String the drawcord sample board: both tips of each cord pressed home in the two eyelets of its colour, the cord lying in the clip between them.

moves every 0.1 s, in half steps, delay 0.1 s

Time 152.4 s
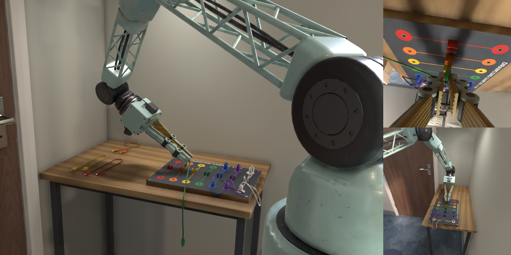C515 R495603549576560477529500596009e475465502

R564480533499460488500
R572492535500452485500
R573502533502448486500
R566512528502454486500
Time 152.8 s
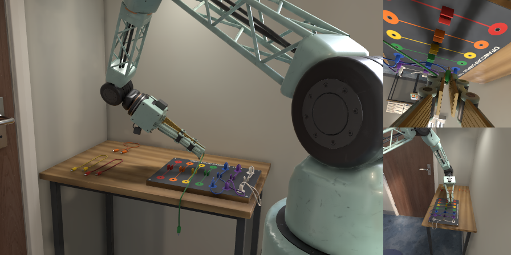C515 R507598555583555494506501600009e477458499

R553520524502464490500
R535520520502478495500
R519516515501490498500
R507508510500496500500
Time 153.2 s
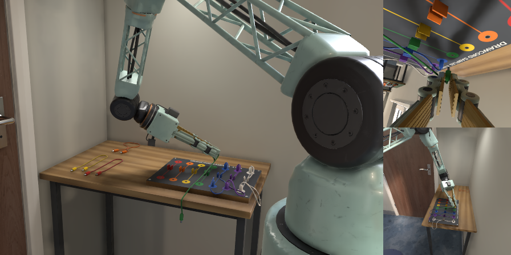C515 R519602560586549516481500598009e477456499

hold
hold
hold
hold
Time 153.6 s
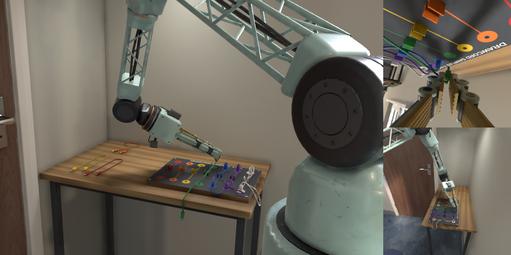C515 R520603561585549518479500598009e478457499

hold
hold
hold
R495508498499500506500
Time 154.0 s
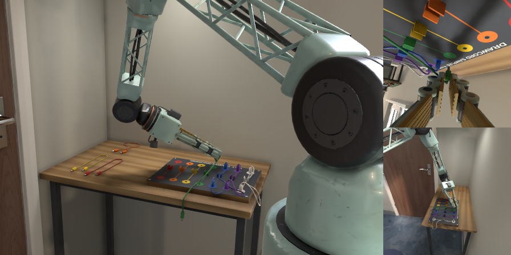C515 R520603561585549518479500598009e478457499

R489516495499502513500
R494518495497502516500
R498516499497500516500
R502512501497500512500
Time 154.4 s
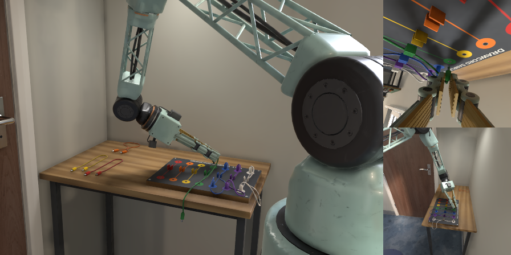C515 R518605560583554517480500598009e479455499

R502510501
R502508501
R500506500
R500506500
